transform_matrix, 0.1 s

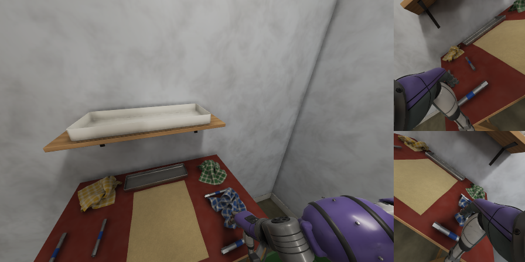R 302 -262 77, 0 0 -100, 100 0 0, 96, tips 15 -12 123, 21 106 124, 4 106 125, -13 107 122. L 325 317 89, 0 0 -100, -100 0 0, 96, tips 15 12 123, 21 -106 124, 4 -106 125, -13 -107 122. Base. Head -20 25. Camera 115 -32 611, 85 -31 -42, -34 -94 0
right matrix: 0.002 1.000 -0.003 0.302 1.000 -0.002 0.003 -0.262 0.003 -0.003 -1.000 0.077; gripper: 0.096; thumb: 0.015 -0.012 0.123; index: 0.021 0.106 0.124; middle: 0.004 0.106 0.125; ring: -0.013 0.107 0.122
left matrix: 0.000 -1.000 -0.004 0.325 -1.000 0.000 0.000 0.317 0.000 0.004 -1.000 0.089; gripper: 0.096; thumb: 0.015 0.012 0.123; index: 0.021 -0.106 0.124; middle: 0.004 -0.106 0.125; ring: -0.013 -0.107 0.122
base: 0.000 0.000 0.000
head: -0.348 0.436

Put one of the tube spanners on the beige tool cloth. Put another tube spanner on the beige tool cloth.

right matrix: 0.002 1.000 0.000 0.300 1.000 -0.002 0.002 -0.262 0.002 0.000 -1.000 0.078
left matrix: 0.000 -1.000 0.000 0.322 -1.000 0.000 -0.001 0.318 0.001 0.000 -1.000 0.090
base: 0.023 -0.005 -0.026
